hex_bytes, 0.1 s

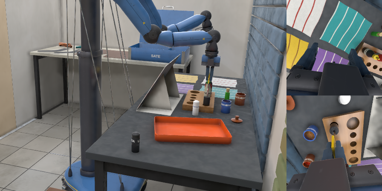R 373 380 1615, 1 100 5, -97 0 24, 10. L 474 285 2081, 26 97 -1, -2 0 -100, 79. Base. Camera 568, 1 29 96, 100 -4 0

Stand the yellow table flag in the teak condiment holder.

80080081B800800800EC880080080080080080027C800800800
